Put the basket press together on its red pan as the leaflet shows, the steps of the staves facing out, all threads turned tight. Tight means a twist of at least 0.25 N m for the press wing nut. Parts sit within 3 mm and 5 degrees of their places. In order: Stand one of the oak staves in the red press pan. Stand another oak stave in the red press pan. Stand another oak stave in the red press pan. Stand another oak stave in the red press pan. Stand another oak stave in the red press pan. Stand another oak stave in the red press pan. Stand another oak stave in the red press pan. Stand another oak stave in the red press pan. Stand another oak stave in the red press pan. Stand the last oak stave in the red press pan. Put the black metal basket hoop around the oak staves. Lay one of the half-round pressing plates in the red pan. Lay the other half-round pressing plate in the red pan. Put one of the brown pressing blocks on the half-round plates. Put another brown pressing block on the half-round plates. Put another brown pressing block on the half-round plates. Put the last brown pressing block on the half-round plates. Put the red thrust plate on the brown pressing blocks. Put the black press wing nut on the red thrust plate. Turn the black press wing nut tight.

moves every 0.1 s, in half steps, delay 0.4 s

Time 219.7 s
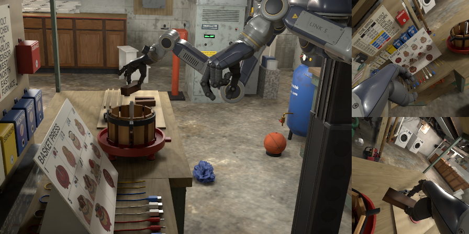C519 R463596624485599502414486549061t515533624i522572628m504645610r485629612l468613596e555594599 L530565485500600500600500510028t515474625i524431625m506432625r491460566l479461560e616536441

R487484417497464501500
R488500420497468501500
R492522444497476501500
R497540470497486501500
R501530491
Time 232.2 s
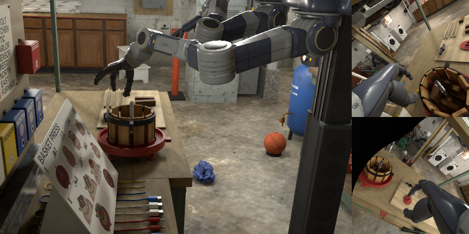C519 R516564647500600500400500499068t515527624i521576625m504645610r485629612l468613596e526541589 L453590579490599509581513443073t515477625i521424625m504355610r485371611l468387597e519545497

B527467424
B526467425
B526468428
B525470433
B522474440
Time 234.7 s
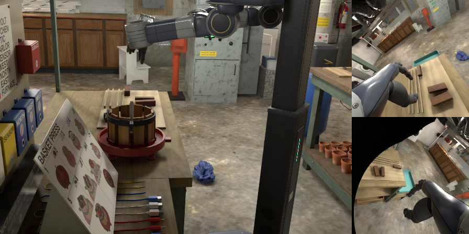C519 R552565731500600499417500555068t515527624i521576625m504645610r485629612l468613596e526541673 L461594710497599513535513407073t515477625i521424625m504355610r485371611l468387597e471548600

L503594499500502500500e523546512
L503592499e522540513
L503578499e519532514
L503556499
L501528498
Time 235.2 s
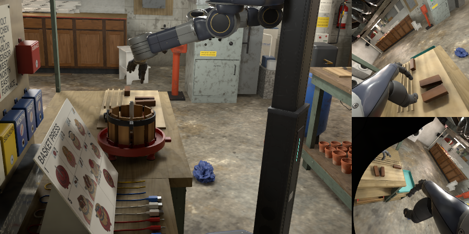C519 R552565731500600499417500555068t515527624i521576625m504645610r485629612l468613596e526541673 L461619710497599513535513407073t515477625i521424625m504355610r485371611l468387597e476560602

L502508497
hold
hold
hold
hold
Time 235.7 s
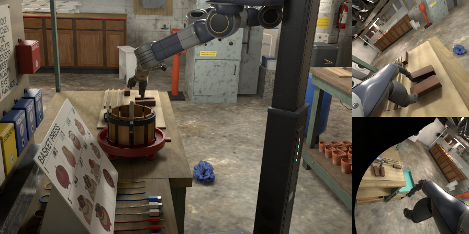C519 R552565731500600499417500555068t515527624i521576625m504645610r485629612l468613596e526541673 L461635710497599512534513407073t515477625i521424625m504355610r485371611l468387597e479566604

L502512501
L503528502500498500500
L504532500
L503526499
L501514498
hold
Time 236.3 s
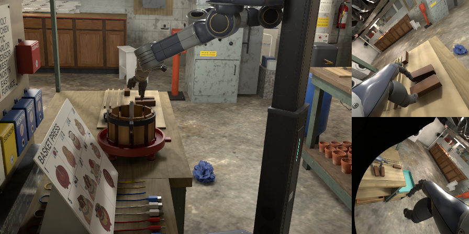C519 R552565731500600499417500555068t515527624i521576625m504645610r485629612l468613596e526541673 L461637710497599512535513407073t515477625i521424625m504355610r485371611l468387597e480567605

hold
hold
hold
hold
L504498498
hold
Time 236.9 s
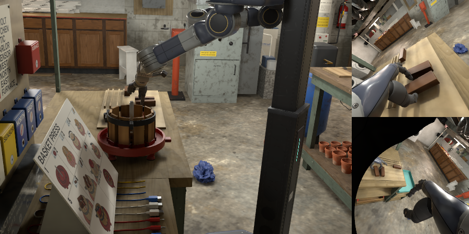C519 R552565731500600499417500555068t515527624i521576625m504645610r485629612l468613596e526541673 L461642710497599512535513407073t515477625i521424625m504355610r485371611l468387597e481569606

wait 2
Lt500494500i500509501
Lt500488500i500508501
Li500509501
Lt500492499i500511499
Lt501489498i500512499
Lt502485496i500514498
Lt502483495
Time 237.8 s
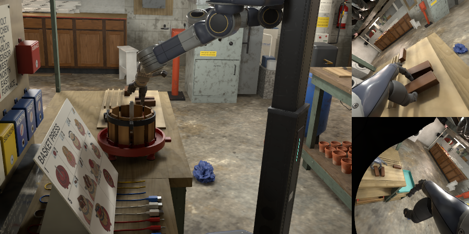C519 R552565731500600499417500555068t515527624i521576625m504645610r485629612l468613596e526541673 L462642710497599512535513407064t515471625i521430627m504355610r485371611l468387597e481569606

Lt502482495
Lt503480493
Lt504478492
hold
hold
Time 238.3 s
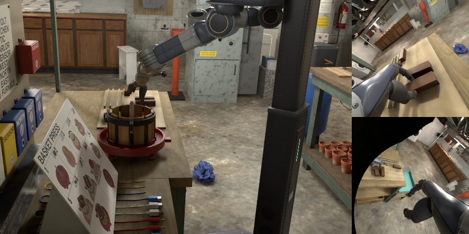C519 R552565731500600499417500555068t515527624i521576625m504645610r485629612l468613596e526541673 L462642710497599513535513407061t515469625i523430628m504355610r485371611l468387597e481569606

L504474493500502500500
L504446486500506500500e478476475
L500426465501514498500e468466453
L502422443501522498500e466464433
L503426425501528498500
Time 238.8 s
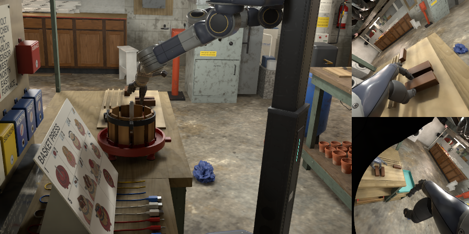C519 R552565731500600499417500555068t515527624i521576625m504645610r485629612l468613596e526541673 L462642710497599512535513407059t515465624i523427628m504355610r485371611l468387597e481568605

L505440414499532497500
L506450410499536497500
L506458410499536497500
L504464409499536497500
L504466409499536497500e512502435
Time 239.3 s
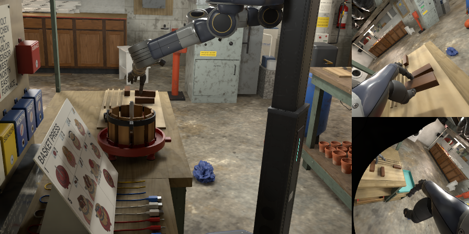C519 R552565731500600499417500555068t515527624i521576625m504645610r485629612l468613596e526541673 L462623697500599513518513402059t514465624i524427628m504355610r485371611l468387597e473560585

L505466412499536497500e510494441
L505468412499536497500
L503468410499538497500
L503468410499538497500
L503468410499536497500e508484463
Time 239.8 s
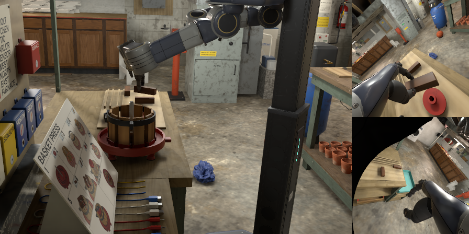C519 R552565731500600499417500555068t515527624i521576625m504645610r485629612l468613596e526541673 L464613672506599512485513402059t514465624i524427628m504355610r485371611l468387597e476560565

L506468410499536497500e506480466
L506468410497536498500e506482471
L505468412497536498500e505480473
L505468412498536496500e504476474
L503468410499536497500e506476475
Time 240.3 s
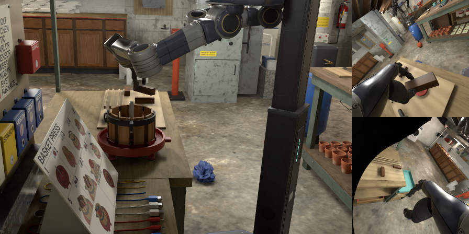C519 R552564731500600499417500555068t515527624i521576625m504645610r485629612l468613596e526541673 L465605648511599510453513413059t514465624i524427628m504355610r485371611l468387597e480558552

L505468412498536499500e505474477
L505468412497536498500e502472480
L505470412497536498500e502468480
L505472412498536499500e504450474
L505478412498536499500e501426475
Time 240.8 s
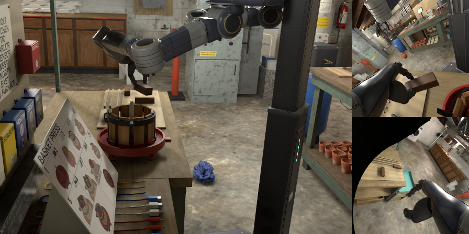C519 R552564731500600499417500555068t515527624i521576625m504645610r485629612l468613596e526541673 L466597623514599505427513433059t514465624i524427628m504355610r485371611l468387597e483552544

L504488416497534498500e500416481
L505504433498526499500e503440488
L505518454498518499500e499466497
L503514476498510499500e495482504
Le494494506
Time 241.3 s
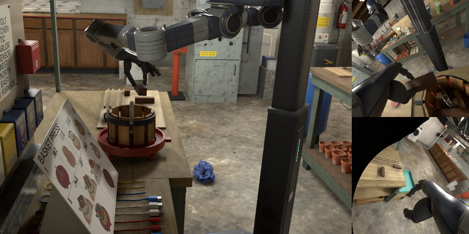C519 R552564731500600499417500555068t515527624i521576625m504645610r485629612l468613596e526541673 L467590598515599498409513461059t514465624i524427628m504355610r485371611l468387597e484536537

hold
hold
L504498500
hold
L504500500
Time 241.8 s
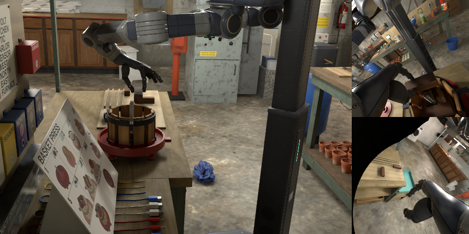C519 R552565731500600499417501555068t515527624i521576625m504645610r485629612l468613596e526541673 L467593590516599496405514472059t514465624i524427628m504355610r485371611l468387597e485531536

hold
L503500502
hold
hold
hold
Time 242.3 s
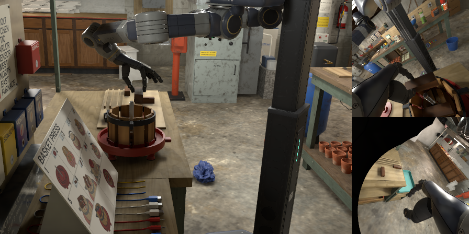C519 R552564731500600499417500555068t515527624i521576625m504645610r485629612l468613596e526541673 L468593590516599495405514471059t514465624i524427628m504355610r485371611l468387597e485531536

L507520500499500502500
L509542501501500503500
L506556501501500503500
L503558502e498530508
L503560502e495528511
L503560499e494528513
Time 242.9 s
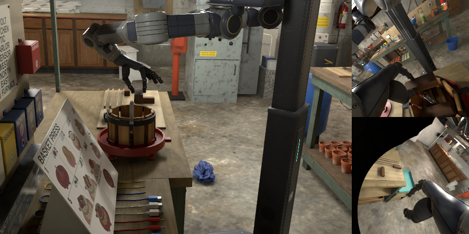C519 R552565731500600499417500555068t515527624i521576625m504645610r485629612l468613596e526541673 L468596590515599495405513471059t514465624i524427628m504355610r485371611l468387597e485534536

L503554499
L503544502
L504536500
L503528499
L503516499
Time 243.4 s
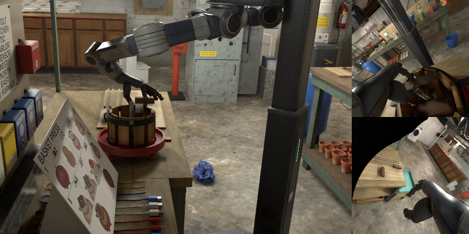C519 R552565731500600499417500555068t515527624i521576625m504645610r485629612l468613596e526541673 L468613590514599495405513471059t514465624i524427628m504355610r485371611l468387597e484543538

hold
hold
hold
hold
hold
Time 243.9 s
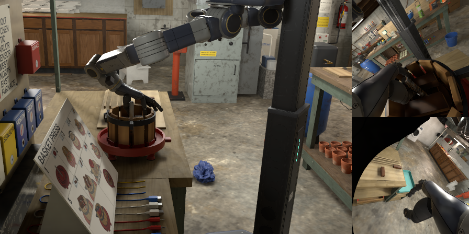C519 R552565731500600499417500555068t515527624i521576625m504645610r485629612l468613596e526541673 L468621590514599495405512472059t514465624i524427628m504355610r485371611l468387597e484547539

L502496501
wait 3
L503502502500498500500
L503504502
L504504500
L503504499
hold
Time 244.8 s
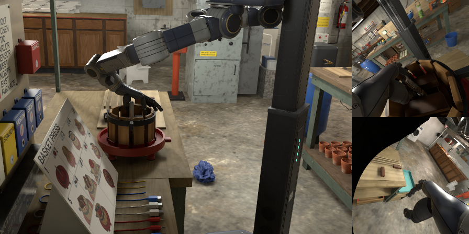C519 R552565731500600499417500555068t515527624i521576625m504645610r485629612l468613596e526541673 L468621590514599495405512471059t514465624i524427628m504355610r485371611l468387597e484547539

L504502500
hold
hold
Lt499504500i500497500
Lt498506500i499492499
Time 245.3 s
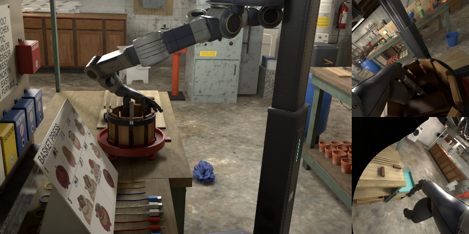C519 R552565731500600499417500555068t515527624i521576625m504645610r485629612l468613596e526541673 L468622590515599495405513471059t514465624i524427628m504355610r485371611l468387597e484548539

Lt498508500i499492499
L502498501
L502498501t501500500i499500499
Lt502497501
Lt502496501
Li499500499
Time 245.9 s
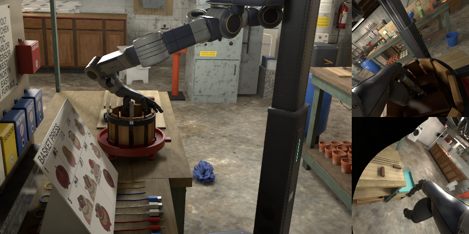C519 R552565731500600499417500555068t515527624i521576625m504645610r485629612l468613596e526541673 L468623590515599495405513471069t512471624i523420628m504355610r485371611l468387597e484548539

Lt501499500
hold
hold
L503488499e493488503
L504476498500502500500
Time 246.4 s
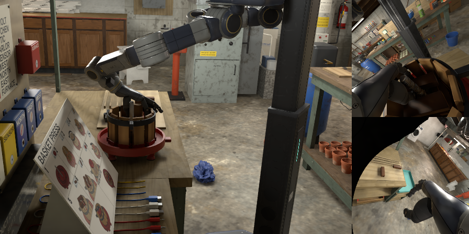C519 R552565731500600499417500555068t515527624i521576625m504645610r485629612l468613596e526541673 L468623590514599495405513471066t514468624i521421626m504355610r485371611l468387597e484548540

L503458499
L503438499
L503418499e499458490
L502406501e498448492
L503410502i500499499e499454495
L504426500e500464496
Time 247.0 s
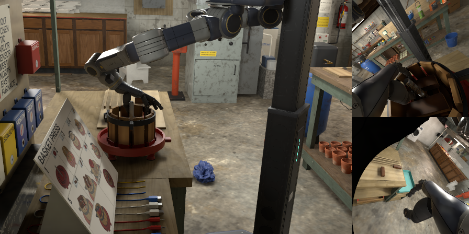C519 R552565731500600499417500555068t515527624i521576625m504645610r485629612l468613596e526541673 L468616590514599495405513472066t515468624i521420626m504355610r485371611l468387597e485543538

L503456499
hold
hold
hold
hold
